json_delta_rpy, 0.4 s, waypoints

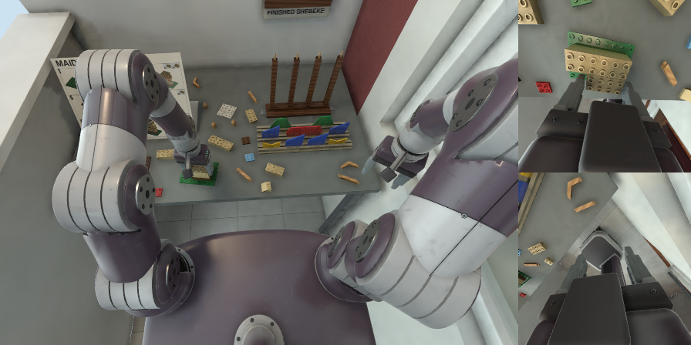R 281 -342 220, 1 0 -100, -58 -82 0, 71. L 416 175 66, 0 0 -100, -15 -99 0, 70. Base. Camera 6 -4 789, 47 -3 -88, -6 -100 0

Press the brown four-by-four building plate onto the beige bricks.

{"right": {"position": {"x": 0.1, "y": -0.1, "z": -0.2}, "rotation": {"roll": 0.0, "pitch": 0.0, "yaw": -0.4}}, "left": {"position": {"x": 0.6, "y": 2.2, "z": 15.2}, "rotation": {"roll": 0.1, "pitch": -0.5, "yaw": 0.0}}}
